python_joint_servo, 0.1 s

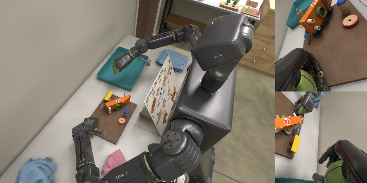R joints 60 70 -78 111 83 -30 -42, 481 -234 176, 41 -1 -91, 31 94 13, 13, tips 15 27 124, 15 67 125, 6 43 74, -10 40 66, -21 39 60. L joints 46 38 -75 85 82 -43 -42, 447 101 7, 0 0 -100, -26 97 0, 3, tips 18 -34 105, 18 -59 106, 6 -44 69, -10 -40 62, -21 -40 56. Torso joints 474. Base. Camera 132 454 963, 17 -60 -78, -91 -40 11
right.servo_j([1.045, 1.216, -1.360, 1.937, 1.441, -0.516, -0.728])
right.gripper.move(0.013)
right.move_thumb(0.015, 0.027, 0.124)
right.move_index(0.015, 0.067, 0.125)
right.move_middle(0.006, 0.043, 0.074)
right.move_ring(-0.010, 0.040, 0.066)
right.move_little(-0.021, 0.039, 0.060)
left.servo_j([0.798, 0.664, -1.306, 1.482, 1.426, -0.749, -0.730])
left.gripper.move(0.003)
left.move_thumb(0.018, -0.034, 0.105)
left.move_index(0.018, -0.059, 0.106)
left.move_middle(0.006, -0.044, 0.069)
left.move_ring(-0.010, -0.040, 0.062)
left.move_little(-0.021, -0.040, 0.056)
torso.move(0.474)
base.move(0.000, 0.000, 0.000)

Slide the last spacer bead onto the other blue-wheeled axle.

right.move_index(0.015, 0.066, 0.126)
left.servo_j([0.801, 0.669, -1.307, 1.490, 1.421, -0.755, -0.722])
left.gripper.move(0.000)
left.move_thumb(0.018, -0.036, 0.105)
left.move_index(0.019, -0.057, 0.106)
left.move_middle(0.006, -0.044, 0.066)
left.move_ring(-0.010, -0.040, 0.059)
left.move_little(-0.021, -0.040, 0.054)
